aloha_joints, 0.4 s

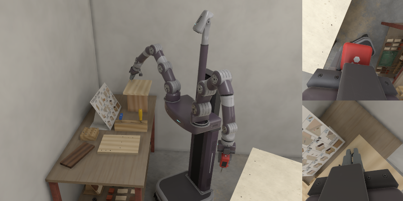R joints 78 36 -4 98 14 22 -23, 197 -717 1077, 19 -46 -87, -92 -39 0, 8. L joints 86 12 24 123 0 21 -35, 82 474 970, 0 0 -100, 77 -64 0, 46. Torso joints 749. Base. Camera 920 1270 1908, -38 -81 -45, -91 42 0
[1.493, 0.217, 0.417, 2.145, 0.002, 0.358, -0.614, 0.49, 1.353, 0.627, -0.066, 1.702, 0.251, 0.377, -0.393, 0.09, 0.749, 0.000, 0.000, 0.000]

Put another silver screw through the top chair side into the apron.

[1.494, 0.214, 0.415, 2.146, 0.004, 0.361, -0.616, 0.38, 1.354, 0.627, -0.061, 1.708, 0.260, 0.366, -0.404, 0.25, 0.749, 0.000, 0.000, 0.000]
